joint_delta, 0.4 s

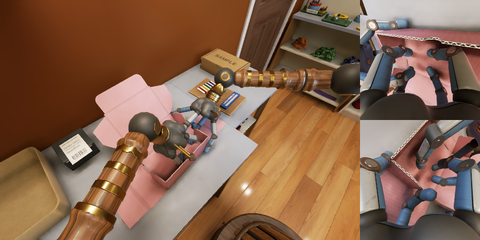R joints 61 47 -96 91 90 -63 21, 631 -93 22, 0 73 -68, 100 1 0, 195, tips 0 -95 181, 72 0 179, 2 139 161, 26 0 113. L joints 39 59 -101 96 73 -59 12, 625 -33 34, 0 -49 -87, -71 61 -34, 58, tips 0 38 178, 39 0 179, 0 -40 179, -40 0 179. Torso joints 405. Base. Camera 379 229 623, 44 -46 -77, -73 -68 -1

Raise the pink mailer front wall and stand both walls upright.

R510491506502520493485496t500524499i500500500m502496502r500500500 L504491495496495512493510t500509503i500500501m500500501r495499502 B500500500
